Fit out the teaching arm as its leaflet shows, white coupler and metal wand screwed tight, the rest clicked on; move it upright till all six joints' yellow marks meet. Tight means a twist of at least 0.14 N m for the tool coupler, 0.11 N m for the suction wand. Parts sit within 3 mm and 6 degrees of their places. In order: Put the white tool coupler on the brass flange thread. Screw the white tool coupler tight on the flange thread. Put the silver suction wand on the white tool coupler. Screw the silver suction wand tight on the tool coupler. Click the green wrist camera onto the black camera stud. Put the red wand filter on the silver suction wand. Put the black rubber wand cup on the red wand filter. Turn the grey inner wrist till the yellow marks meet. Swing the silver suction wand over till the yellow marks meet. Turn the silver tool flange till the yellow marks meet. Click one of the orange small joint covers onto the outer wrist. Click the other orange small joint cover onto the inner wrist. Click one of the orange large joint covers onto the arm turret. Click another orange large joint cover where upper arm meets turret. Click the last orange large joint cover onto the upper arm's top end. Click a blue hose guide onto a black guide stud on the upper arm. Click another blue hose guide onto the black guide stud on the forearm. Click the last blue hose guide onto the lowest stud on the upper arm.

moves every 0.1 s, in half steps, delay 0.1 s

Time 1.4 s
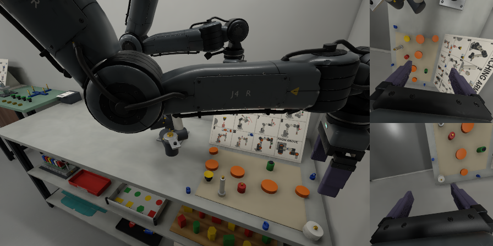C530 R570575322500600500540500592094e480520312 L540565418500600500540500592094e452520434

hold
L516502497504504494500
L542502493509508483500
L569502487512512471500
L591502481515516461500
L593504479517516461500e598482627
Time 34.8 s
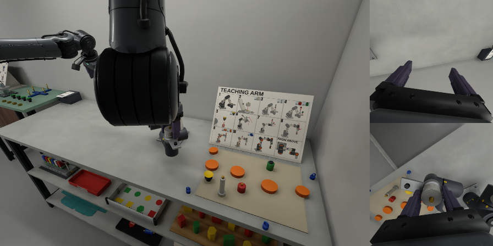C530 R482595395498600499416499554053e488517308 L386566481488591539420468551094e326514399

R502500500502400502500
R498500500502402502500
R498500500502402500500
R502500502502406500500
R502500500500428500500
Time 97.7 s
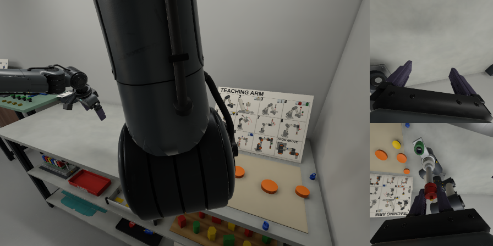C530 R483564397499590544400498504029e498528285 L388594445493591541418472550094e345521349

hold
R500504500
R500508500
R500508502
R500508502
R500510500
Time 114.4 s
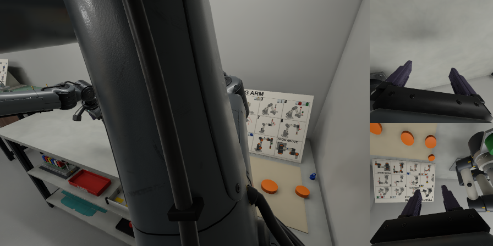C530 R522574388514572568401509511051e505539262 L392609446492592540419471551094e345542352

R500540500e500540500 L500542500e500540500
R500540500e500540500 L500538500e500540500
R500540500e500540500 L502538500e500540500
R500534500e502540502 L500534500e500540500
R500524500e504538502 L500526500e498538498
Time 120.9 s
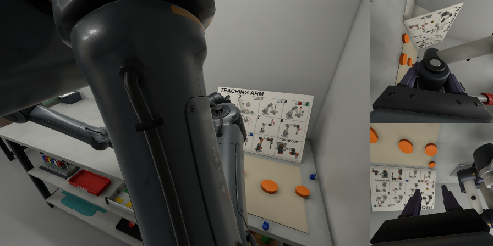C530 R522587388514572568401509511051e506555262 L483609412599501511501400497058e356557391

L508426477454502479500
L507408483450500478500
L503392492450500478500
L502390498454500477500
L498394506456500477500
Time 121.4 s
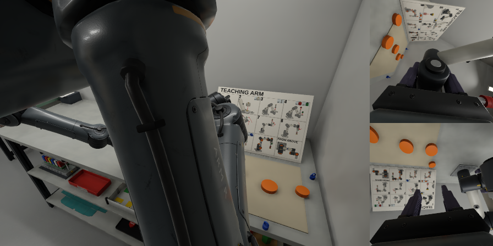C530 R522587388514572568401509511051e506555262 L485593407599493513488407535058e350557385

L497398512458500477500e481492493
L493402519460500479500
L492404525462500479500
L488404531462498479500
L487406535462498479500
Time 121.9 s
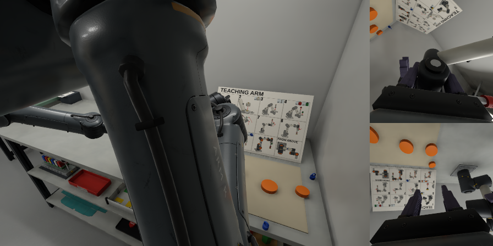C530 R522587388514572568401509511051e506555262 L484572409597484518476430567058e345555383

L485410541464498479500
L489416545471494482500
L509434539493484492500
L535452536518472503500
L555460536535466509500
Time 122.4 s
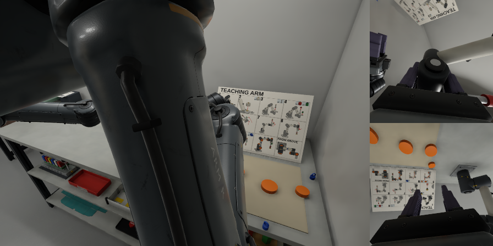C530 R521587388513572568401508511051e506555262 L483558414594482528467449579059e346557379

L563462539543466515500
L561466542545466519490
L555480544546466523460
L556470548544468527490
L552470550542468529490
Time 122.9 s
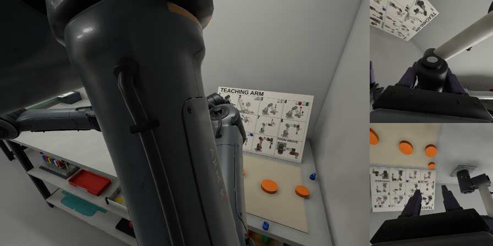C530 R522587387514572568401509511051e506555262 L497557418586488549461422549062e364564374

L548470555538468529490
L548470557536470531500
L545470561535470534500
L541470561531470534500
L539470563529470536500
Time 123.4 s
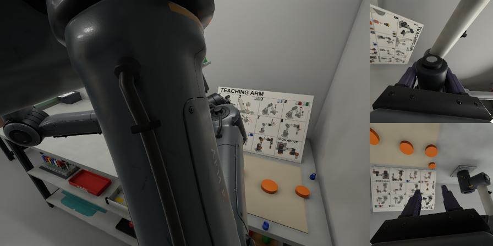C530 R522587387514572568401509511051e506555262 L507558424575495566475405521062e381566370

L535470566527470536500
L531470562523474534500
L524470556518478529500
L515470547514484521500
L509470539511490513500
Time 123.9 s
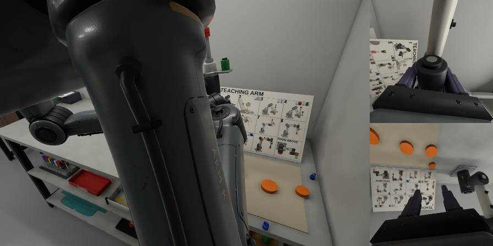C530 R522587387514572568401509511051e506555262 L515558432558502581501400502062e402564368

hold
L502470530
hold
hold
hold
L500470530509498509500
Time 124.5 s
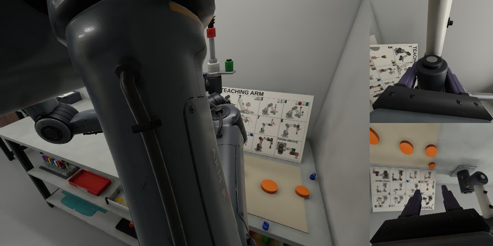C530 R522587387514572568401509511051e506555262 L516558434555503583505400501062e405563368

L500470530509498513500
L500470528509498511500
L502470528509498509500
hold
hold
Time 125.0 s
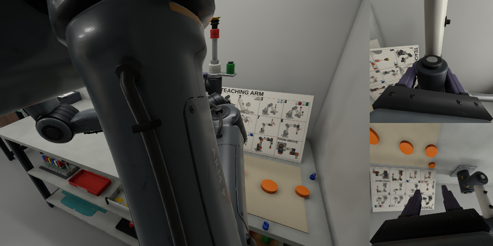C530 R522587387514572568401509511051e506555262 L516558434555506583512401499062e405562369

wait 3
L501474520506500502500
L501478514504500502500
L500484506502500500500
L500498500500500500522
hold
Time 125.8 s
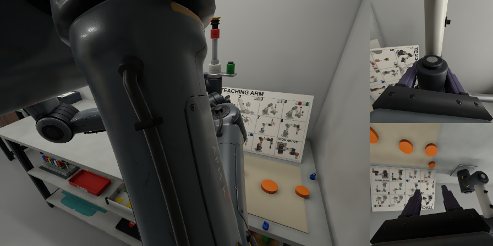C530 R522587388514572568401509511051e506555262 L516558434555506583511401500062e405563368

hold
hold
hold
L500500498
L500502498
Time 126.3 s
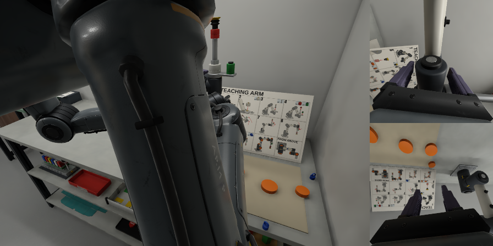C530 R522587388514572568401509511051e506555262 L516558434555506583511401499084e405563368

hold
hold
hold
R517480507504496502460 L491498485
R533460514510488503460 L480496469
R552440520516482505460 L471496454
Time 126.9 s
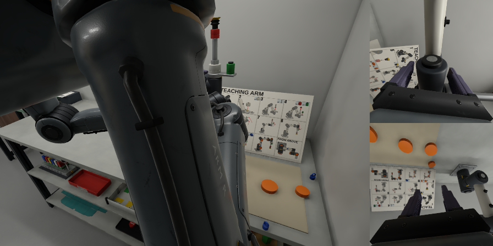C530 R524584389512570570401508509051e510555264 L515558432555506583512401499084e403563366

R562426526521478509500 L462494445
R568418525523474510465 L452490443502502498500
R568416525523474510500 L444482450506504496500e439512490
R568416527523474510500 L437476457508506493500
R568416527523474508500 L435474461505506492500
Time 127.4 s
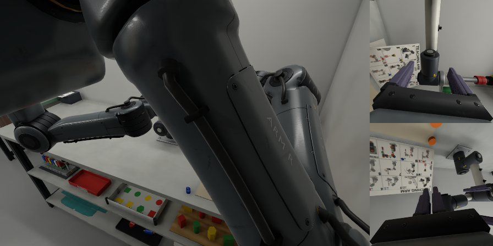C530 R542564396490554583401501488011e533547270 L502555417557503582510401497084e388566361

R566414525523474508500 L447476468506504494500
R562414528523474510500 L464482479504504496500
R541412541525474510500 L481492491
R512412555525474508500 L494496498502500498500
R475428566521480507500
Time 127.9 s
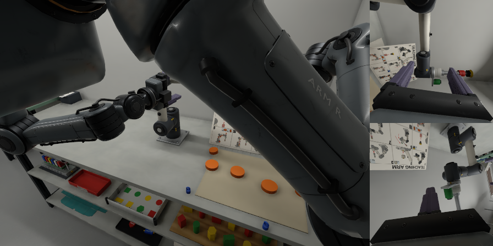C530 R556542403467535587406498466000e547540280 L491550411560498580506400494084e378567361

R443446570514484505500
R421460570510488505500
R417466568508490505500
R419470566508492503500
R425474566508492501500
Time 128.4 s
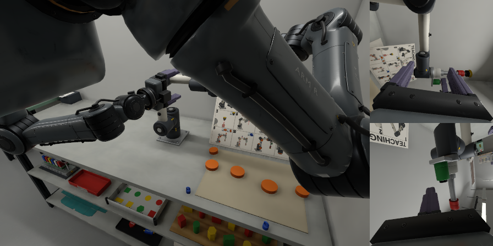C530 R541527422452522585413498451000e549541300 L491550411560497580505400493084e378567361

R440486557506494502500
R461498545
R478502528
R491502515
R498502506
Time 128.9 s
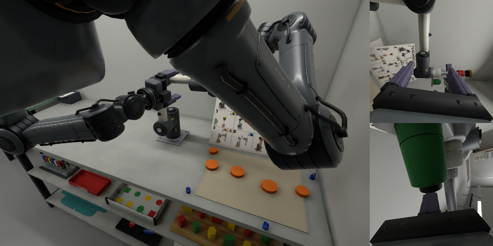C530 R527524437448517584415500448000e546543314 L491550411560497580505400493084e378567361

hold
R498500500
hold
hold
hold
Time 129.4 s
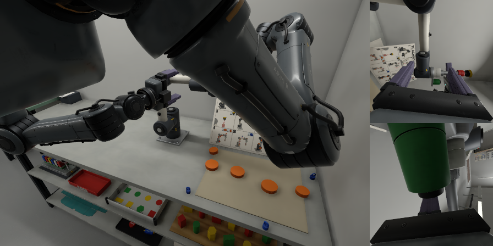C530 R527524437449517584415500448000e546543314 L491550411560497580505400493084e378567361

R497498488
R492496477
R488496467
R483494461
R481496453e487514461
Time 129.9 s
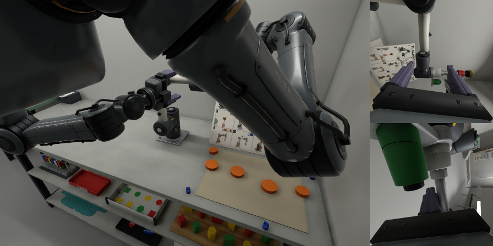C530 R525524432449517584415500448000e545544310 L491550411560497580505400493084e378567361

R476498444500500500500
R472504442
R472508442
R472514442
R474522444
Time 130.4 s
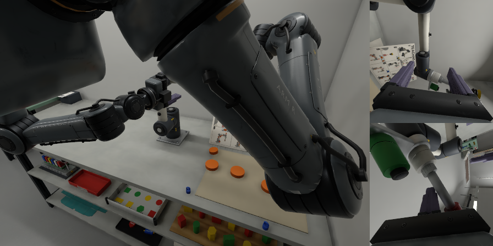C530 R518525416449517585414500449000e540548293 L491550411560497580505400493084e378566361

R476528446
R476532448
R478538451
R481544455
R483548459
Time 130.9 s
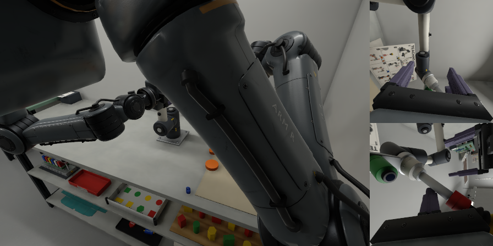C530 R513534403449517585414500449000e532550277 L491550411560497580505400493084e378566361

R483554463
R486556467
R488558473e461506467
R492562479
R495564482
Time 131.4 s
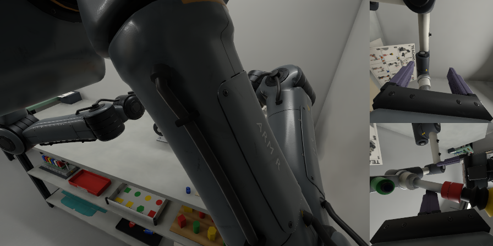C530 R510548395449517584414500448000e523552267 L491550411560497580505400493084e378566361

R497564488
R500566494
R502566500
R504566502
R507566510
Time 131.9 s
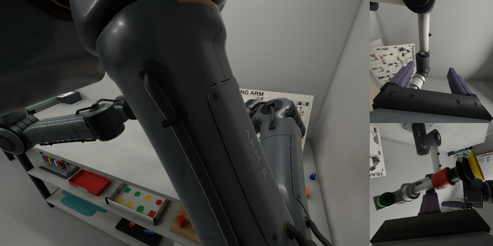C530 R510565394449516584415500448000e519553266 L491550411560497580505400493084e378566361

R511564515
R514562521
R516560525
R518554529
R523552534
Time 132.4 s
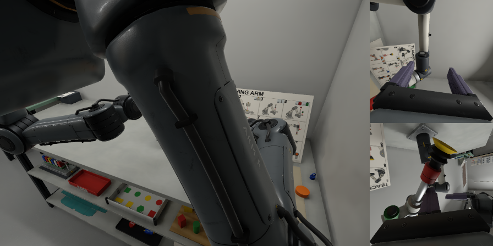C530 R513580401448516584415500448000e520555274 L491550411560497580505400493084e378566361

R525548540
R525542544
R527536546
R528532548
R528526548
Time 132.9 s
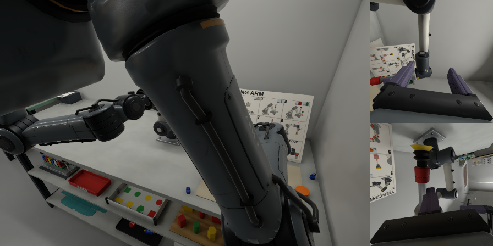C530 R518590413448516584415500447000e525557289 L491550411560498580505400493084e378566361

R525520542
R520512531
R513508517
R511506507
R508504505
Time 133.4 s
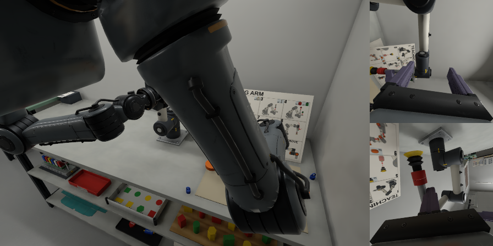C530 R521592420448517584415500447000e528557296 L491550411560498580505400493084e378566361

hold
hold
hold
R499506486
R496508468
R512500451
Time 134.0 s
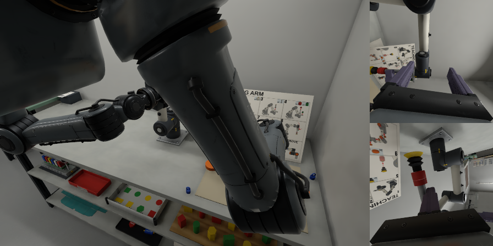C530 R521593418449517584415500448000e527557293 L491550411560497580505400493084e378566361

R538488445500498500500
R567480457e535478481 L502500500
R586476474500496500500e549472506
R586464498498492500500e562466531
R582452518498488500500
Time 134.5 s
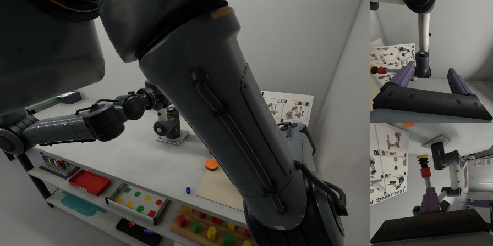C530 R536589407447518583416500446000e537550290 L491550411560498580505400493084e378566361

R573442535498488498500
R563438543498488498500
R548438551498486498500
R532440558498486498500e548436581
R493456563498490498500e523462563
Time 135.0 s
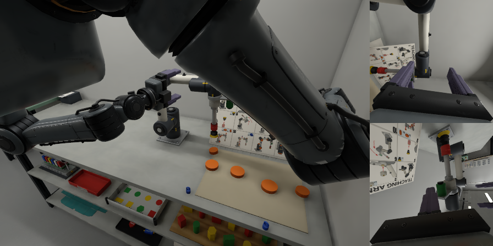C530 R553574416438519576422500437000e551539307 L491550411560497580505400493084e378567361

R457478563e495496542
R446496552500498500500e484512531
R463502537
R482504521500500500500
R489502511
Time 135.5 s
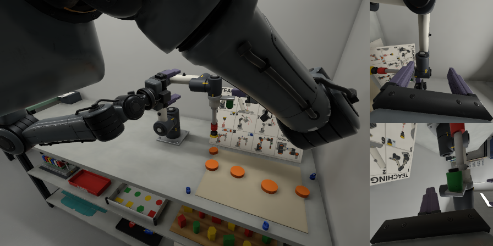C530 R546568431435521573425500433000e552536319 L491550411560497580505400493084e378567361

R494502504
hold
hold
hold
hold
R499498488
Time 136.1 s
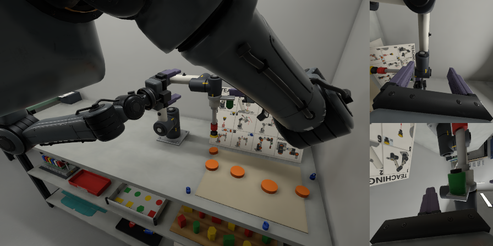C530 R544568432435520573425500433000e551536320 L491550411560497580505400493084e378567361

R496498476
R498500468500504498500
R500498468500510498500
R501498466500514500500
R499500464500516502500
